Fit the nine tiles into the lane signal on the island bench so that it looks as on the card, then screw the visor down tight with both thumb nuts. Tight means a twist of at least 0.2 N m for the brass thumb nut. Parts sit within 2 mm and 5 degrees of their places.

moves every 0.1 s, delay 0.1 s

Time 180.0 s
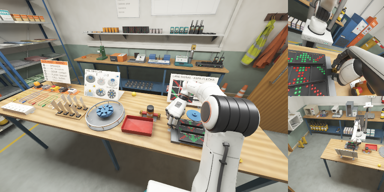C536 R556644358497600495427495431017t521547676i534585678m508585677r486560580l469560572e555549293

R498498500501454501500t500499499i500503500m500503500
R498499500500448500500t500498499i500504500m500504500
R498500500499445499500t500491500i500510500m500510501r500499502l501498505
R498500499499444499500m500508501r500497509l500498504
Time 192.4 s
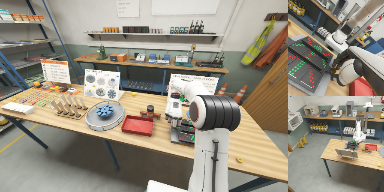C536 R555644358499600496491496401025t522543676i534590678m509590678r485561580l469559573e548550297

R500499499499442498500t500496500i499504500r501495507l501499504
R500498499499443498500i500499500m500501500r501496506l501500502
R500498498500442499500r500499506l502498505
R500498498500443499500r500501505l501498504
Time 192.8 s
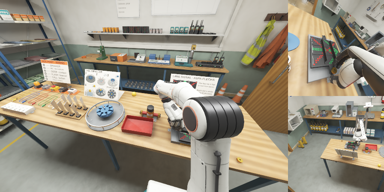C536 R555644358503600496569495428040t521536676i533598678m509597678r486556589l469557578e539544286

R501498498500442499500r500500503l501499504
R501498498500443499500r500500501l500500502
R501498497501447500500
R500499497501450500500t500502500i500498500m500497500l500500501
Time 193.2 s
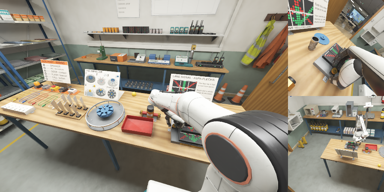C536 R555644358505600499600495504040t521536676i534597678m509597678r486557594l470555583e541536263

R500500498501453500500t500508500i500492500m500492500
R501500498501457500500t500511500i500488500m500488500
R501499498502471499500t500511500i500489500m500490500
Rt500503500i500495500m500495500
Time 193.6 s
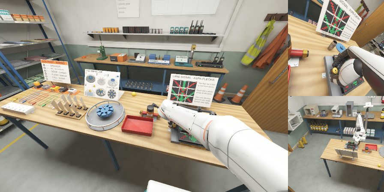C536 R555645358503600502573497568025t521543676i534590678m509589678r486557594l470555584e546535240

Ri500499500m500498499
Rt500506497i499497498m500495497r500500498l500501498
R500499500500501500500t501513496i499494498m500493497r500500496l501501496
R499499500500516500500t501515495i498493497m499491496r500500496
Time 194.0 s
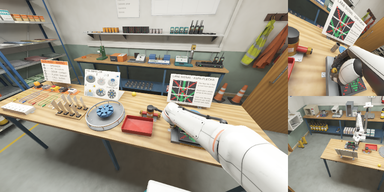C536 R555645358504600504567495574018t522546676i534585678m509586678r486557593l470555584e546535236

R499499501500534500500t501513497i499494498m499492497r500500496l501501496
R499499501500544500500t501510497r500500496l501501497
R500499501500548499500t502512497i499493498r500500496l501501497
R500499502499552499500t502514496m500492497r500501496l500501497
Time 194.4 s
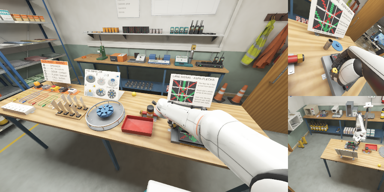C536 R555645358504600503592495539016t521548676i534584677m508585678r486557588l470557579e544535249

R500499502499555500500r500501496l500501497
R500499501499557500500r499501496l500501497
R500499501499555500500i498493498r499501496l500501497
R501500501499556501500
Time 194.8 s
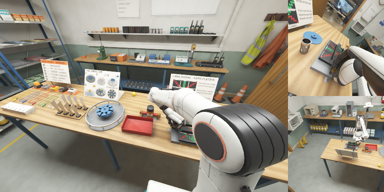C536 R555645358505600499591495460015t521548676i534584678m508585678r486558583l470558575e538540275

R501500500499557501500i498492497r500502498l500501498
R501500500499556501500
R501500500500555501500
R501499499500554501500r499502499
